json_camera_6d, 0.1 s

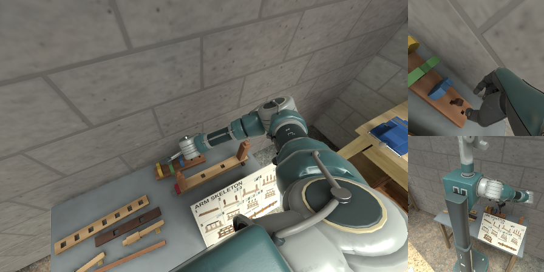R -73 78 838, 21 50 84, -48 -69 53, 19, tips 15 23 125, 15 70 126, 6 44 74, -10 41 66, -21 39 59. Base. Head -27 56. Camera 867, 0 -56 -83
{"arm": {"position": [-0.073, 0.078, 0.838], "rotation": [-0.850, 0.518, -0.098, -0.484, -0.693, 0.534], "gripper": 0.019, "thumb": [0.015, 0.023, 0.125], "index": [0.015, 0.070, 0.126], "middle": [0.006, 0.044, 0.074], "ring": [-0.010, 0.041, 0.066], "little": [-0.021, 0.039, 0.059]}, "base": [0.000, 0.000, 0.000], "head": [-0.470, 0.977]}

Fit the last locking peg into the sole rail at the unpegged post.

{"arm": {"position": [-0.072, 0.083, 0.846], "rotation": [-0.854, 0.511, -0.095, -0.476, -0.696, 0.537], "gripper": 0.019, "thumb": [0.016, 0.023, 0.125], "index": [0.015, 0.071, 0.126], "middle": [0.006, 0.044, 0.074], "ring": [-0.010, 0.041, 0.066], "little": [-0.022, 0.039, 0.059]}, "base": [0.000, 0.000, 0.000], "head": [-0.470, 0.977]}
